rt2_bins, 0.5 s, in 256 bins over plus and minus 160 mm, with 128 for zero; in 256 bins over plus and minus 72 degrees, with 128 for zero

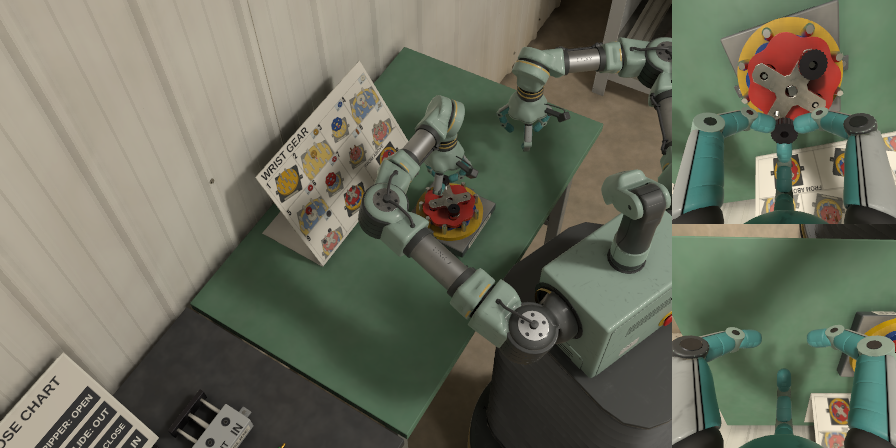R 500 -201 125, 0 0 -100, 14 99 0, 56, tips 0 -35 137, 31 18 137, -31 18 137. L 516 37 115, -1 1 -100, -60 80 1, 23, tips 0 20 131, 17 -9 131, -17 -9 131. Base. Camera -390 770 1676, 51 -24 -82, -56 -82 -11

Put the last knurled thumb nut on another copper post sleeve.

0 128 128 128 128 128 128 156 128 128 128 128 128 128 128 128 128 129 127 127 128 128 128 241 128 130 129 131 127 130 125 127 129 128 128 128
